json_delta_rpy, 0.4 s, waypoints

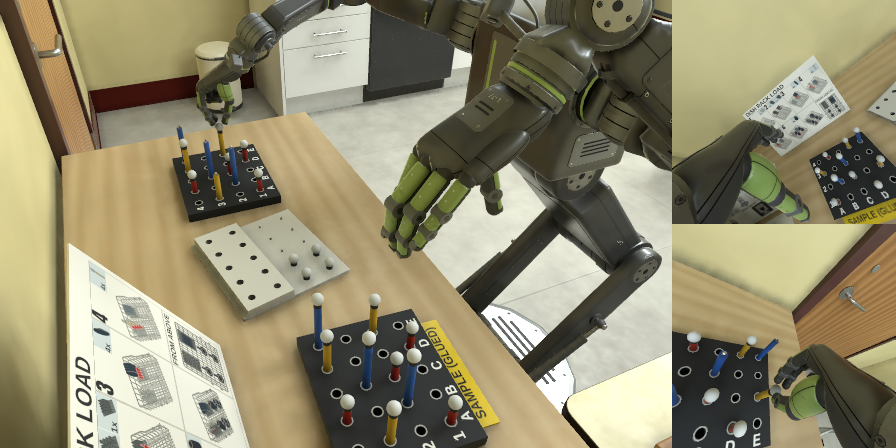R 567 -422 118, -1 0 -100, 87 -49 0, 11, tips 15 33 125, 24 59 126, 6 59 126, -10 40 66, -21 39 60. L 477 369 360, 0 0 -100, -100 0 0, 96, tips 15 12 123, 21 -106 124, 4 -106 125, -13 -107 122, -28 -104 102. Base. Camera 736 717 678, -30 -73 -61, -93 38 0

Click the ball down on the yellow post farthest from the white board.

{"right": {"position": {"x": 0.0, "y": 0.2, "z": -6.9}, "grip": 0.01, "thumb": {"thumb_x": 0.1, "thumb_y": 5.2, "thumb_z": 0.0}, "index": {"index_x": -0.1, "index_y": -3.0, "index_z": -1.3}, "middle": {"middle_x": 0.0, "middle_y": -3.4, "middle_z": 0.0}, "ring": {"ring_x": 0.0, "ring_y": 0.0, "ring_z": 0.1}, "little": {"little_x": 0.6, "little_y": 0.0, "little_z": -0.8}}, "left": {"position": {"x": 0.0, "y": -0.1, "z": 0.0}}, "base": {"forward": -0.1, "left": 0.0, "turn_left": 0.0}}
